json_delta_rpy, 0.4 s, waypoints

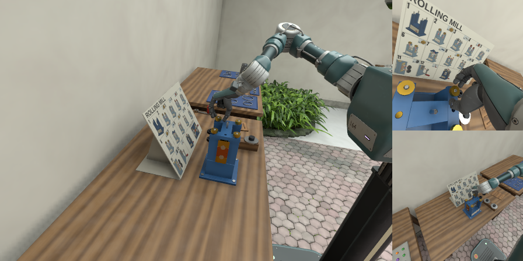R 509 -190 983, 1 0 -100, 86 -52 1, 35, tips 14 22 124, 24 72 125, 6 71 125, -10 40 66, -21 39 60. Base. Camera 533 618 1362, 7 -87 -49, -99 -12 8

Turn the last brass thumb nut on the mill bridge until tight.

{"arm": {"position": {"x": 1.5, "y": 2.0, "z": -0.4}, "rotation": {"roll": 0.1, "pitch": -0.2, "yaw": 0.3}, "thumb": {"thumb_x": 0.1, "thumb_y": -0.1, "thumb_z": 0.0}, "index": {"index_x": 0.0, "index_y": 0.1, "index_z": 0.0}, "middle": {"middle_x": 0.0, "middle_y": -0.2, "middle_z": -0.1}, "ring": {"ring_x": 0.0, "ring_y": 0.1, "ring_z": 0.1}, "little": {"little_x": 0.2, "little_y": 0.0, "little_z": 0.0}}, "base": {"forward": 0.2, "left": -0.1, "turn_left": 0.0}}
